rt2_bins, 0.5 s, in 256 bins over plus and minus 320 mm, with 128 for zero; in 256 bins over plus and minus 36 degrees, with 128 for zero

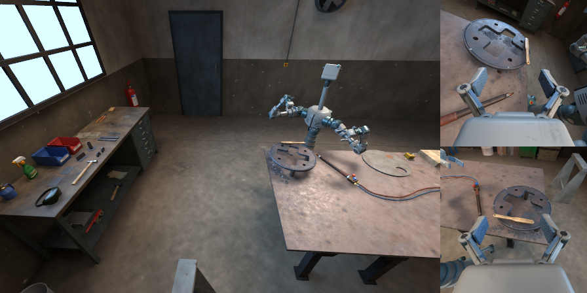R 425 -124 439, 51 77 -38, 85 -53 6, 96. L 381 378 355, 62 -69 -39, -60 -73 33, 96. Base. Camera 2212 801 1333, -51 -62 -60, -78 63 0

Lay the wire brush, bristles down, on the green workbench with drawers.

0 128 128 128 128 128 128 0 130 119 124 143 134 126 0 128 128 128
